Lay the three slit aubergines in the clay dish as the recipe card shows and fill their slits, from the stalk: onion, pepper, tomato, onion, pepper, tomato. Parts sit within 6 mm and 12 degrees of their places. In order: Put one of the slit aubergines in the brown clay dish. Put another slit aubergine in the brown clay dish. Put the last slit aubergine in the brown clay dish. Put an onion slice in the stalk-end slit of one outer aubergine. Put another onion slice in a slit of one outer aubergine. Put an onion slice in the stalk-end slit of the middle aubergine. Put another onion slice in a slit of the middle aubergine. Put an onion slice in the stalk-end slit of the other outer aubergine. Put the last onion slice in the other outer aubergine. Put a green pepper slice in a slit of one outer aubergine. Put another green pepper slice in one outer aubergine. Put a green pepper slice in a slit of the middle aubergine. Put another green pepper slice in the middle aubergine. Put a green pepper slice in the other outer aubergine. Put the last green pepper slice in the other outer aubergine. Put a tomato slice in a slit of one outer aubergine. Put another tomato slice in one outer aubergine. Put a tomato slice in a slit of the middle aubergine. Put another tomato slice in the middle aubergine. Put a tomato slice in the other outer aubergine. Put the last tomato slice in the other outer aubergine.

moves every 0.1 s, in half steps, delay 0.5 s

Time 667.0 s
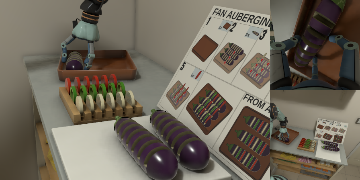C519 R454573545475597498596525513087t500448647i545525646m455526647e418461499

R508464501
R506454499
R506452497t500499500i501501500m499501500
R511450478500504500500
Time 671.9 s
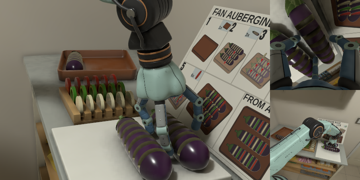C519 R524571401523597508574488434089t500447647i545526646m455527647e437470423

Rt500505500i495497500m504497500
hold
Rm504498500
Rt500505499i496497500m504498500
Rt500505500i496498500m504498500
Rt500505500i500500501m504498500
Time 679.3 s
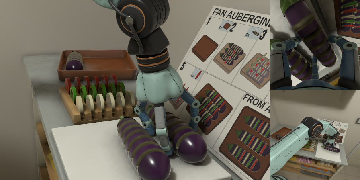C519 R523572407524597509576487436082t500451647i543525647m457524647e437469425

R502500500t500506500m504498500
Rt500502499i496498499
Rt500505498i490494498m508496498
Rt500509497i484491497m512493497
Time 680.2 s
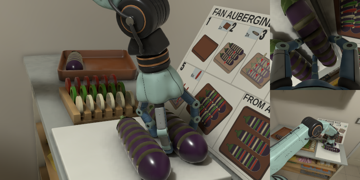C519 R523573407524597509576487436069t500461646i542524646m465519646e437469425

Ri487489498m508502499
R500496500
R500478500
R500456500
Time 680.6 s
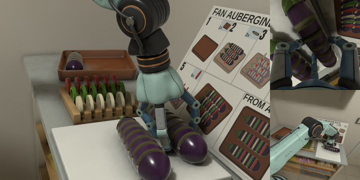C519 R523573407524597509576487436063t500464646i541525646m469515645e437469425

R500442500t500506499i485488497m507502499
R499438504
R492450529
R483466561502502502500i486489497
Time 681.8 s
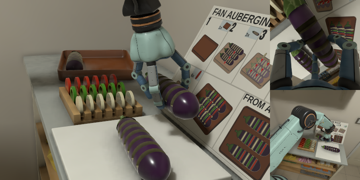C519 R518557427525597508574487434061t500467645i543521646m471517645e429451439

R473498606t501502499i483493497m507503498
R471498608502504502500
R471500606502504502500t501502500m508503499
R473498604500504500500
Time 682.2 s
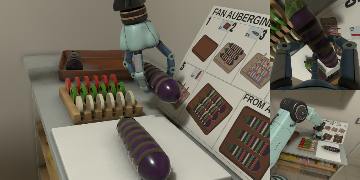C519 R512557450525597508571487431061t500467645i543522646m471517645e425446451

R473498608500504500500t501501500i483493497
R471498608502506500500t501501499
R471500606t501501499
R471498604500504500500
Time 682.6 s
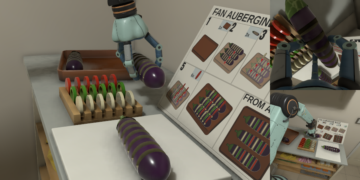C519 R505557474525597507569488429061t500467645i543523646m470517645e422443461

R471498606500504500500t501501500
R473498606502504500500t501501500
R473500606502504500500t501501500i483493497
R473500606502506500500t501501500
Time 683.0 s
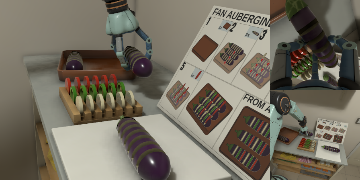C519 R499557497525597506566487426061t500467645i542523646m470517646e419443472

R471500606t501501500m509502498
R473502602500504500500t501501500
R475508592500504500500t501501500i482493497
R479516575t501501500
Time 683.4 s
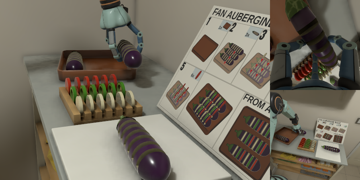C519 R493557520525597505564488424061t500467645i542523646m470517646e417446483

R489514542502502500500t501501500i483494497
R498508514t501501500
R500502500
hold
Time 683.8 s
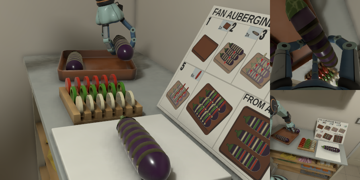C519 R487557543525597504561487421061t500467645i542523646m470517646e415452494

Rt501501499
Rt501501499
hold
Rt501501500
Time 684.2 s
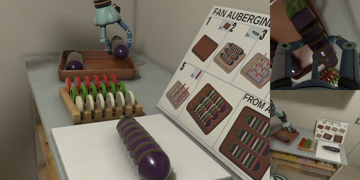C519 R485560551525597504560488421061t500467646i542523646m470517646e415455497

Rt501501500
Rt501501500
R498500502498500498500t501501500i482494497
R493506509494500499500t501501500
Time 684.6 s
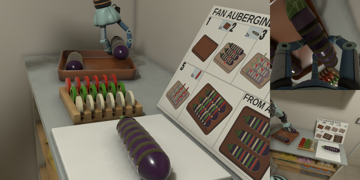C519 R485560550525597505560488421061t500467645i542523646m470517646e415455497

R490516515492500499500t501501500i483494497
R494532513494500499500
R499544504t501500500
R498546500t501500500
R498538498
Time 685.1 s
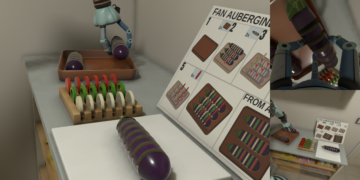C519 R484561551526597503560486421061t500467645i542524646m470517646e415456498

R498528500t501501500i482494497
R500518500i487495498m506500499
R500508500t500501500i495498500m502500500
R500502500t500499500i501500500m499501500
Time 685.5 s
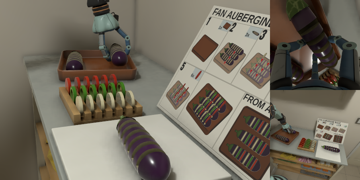C519 R484569553526597500559484421061t500467645i542524646m470517646e416461502

R500500500t500496500i503502500m498502500
Rt500494500i504502500m496504500
Rt500481500i511506499m486510500
Rt500479500i510506500m484511500
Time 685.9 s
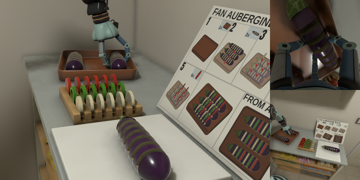C519 R483574553526597500559484421062t500467646i542524647m469517646e417464503

Rt500479500i504503500m488508500
Rt500485500m496502500
Rt500490500m501499500
Rt500499501i499500500
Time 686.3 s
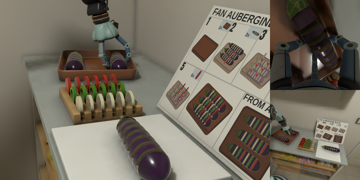C519 R483574553526596500559484421074t500460646i547527647m464520646e417464503

Rt500508501i494497500m507496500
Rt500514500i488493499m512493499
Rt500516500i485491499m514492499
Rt500501501i501500500m496502501
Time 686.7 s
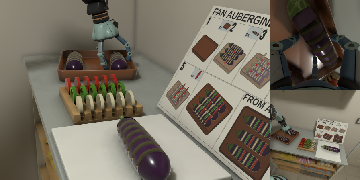C519 R483573553526597501560484421096t500442646i549528647m454527646e417463503

Rt500494501i504503500m491505501
Rt500491500i505504500m490507500
Rt500491500i502502500m495504500
R498502500t500492500m499501500
R498498500m501500500
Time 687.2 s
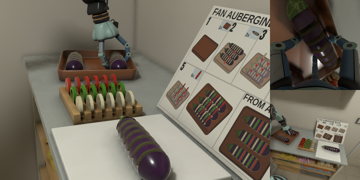C519 R484574553526597501560484421073t500455646i541523646m463520646e417463503

R496494499
R498494498
R500496500t500503500
Rt500504500
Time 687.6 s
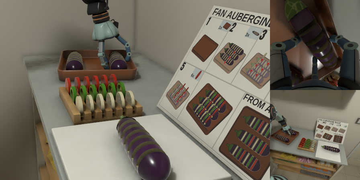C519 R484573553526596501560484421089t500449646i545526647m454527647e417463503

hold
R498496500
R494482501
R492466501
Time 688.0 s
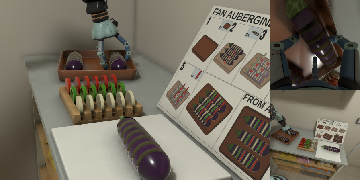C519 R483572552526596500560484421091t500444647i545526647m454526647e417462502

R494454501
R498450496t500499500i501500500m499500500
R504444481500496502500
R507442463500492502500
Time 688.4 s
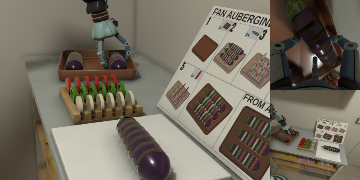C519 R483572553526596500559484421089t500448647i545526647m455526647e416461502

R514458434500484504500
R519480407499478504500
R523494394499476506500
R523498394499474506500
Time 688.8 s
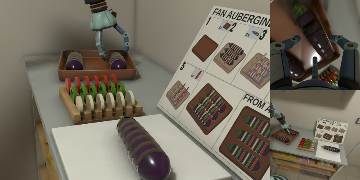C519 R482561552526596500560484422089t500447647i546526647m454526647e413454499

R521500395499474504500
R521500393497474504500
R521500395497474506500
R521500393497474506500
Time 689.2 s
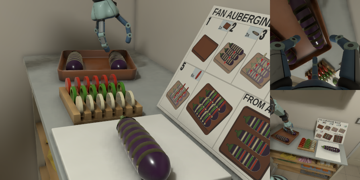C519 R485554536524597504570485430090t500447647i546526647m454526647e414446487

R521500395497474504500
R521500395497474504500
R521500395497474504500
R521500395497474504500
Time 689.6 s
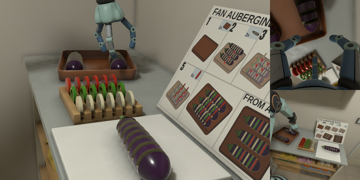C519 R490554513519598507583488446090t500447647i546526647m454526647e416442476

R521500395497474504500
R521500395497476504500
R521500395496476502500
R521500395494474503500
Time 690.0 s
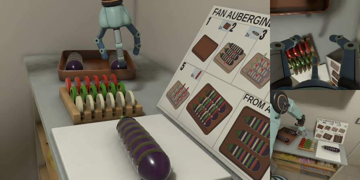C519 R494554490514599509593490463090t500447647i546526647m454526647e419441465

R521500395494474503500
R521502395494474503500
R519502397494474503500
R519502397494474503500
